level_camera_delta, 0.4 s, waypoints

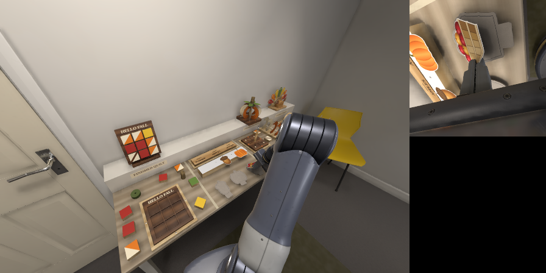R 291 610 537, -23 90 36, 49 43 -76, 0. Base. Camera 664, 0 59 81, 100 0 0

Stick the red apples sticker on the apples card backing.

R501503499491500494499 B500500500
